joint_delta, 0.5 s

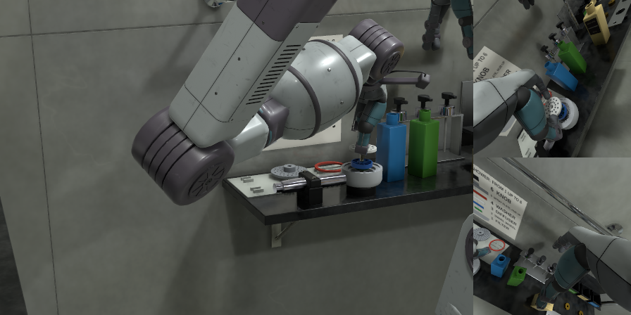R joints 28 56 -18 137 38 -88 46, 528 -279 272, 0 0 -100, 100 0 0, 119, tips 21 -14 152, 30 130 154, 6 130 155. L joints 38 29 -63 124 5 -81 34, 488 -43 93, 13 14 -98, -83 55 -3, 27, tips 25 -26 133, 24 -91 136, 9 -56 80. Torso joints 540. Camera -813 755 532, 89 -36 -29, -38 -92 -2

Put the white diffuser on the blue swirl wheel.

L490511507498508532503484t500494498i501507498m500500500
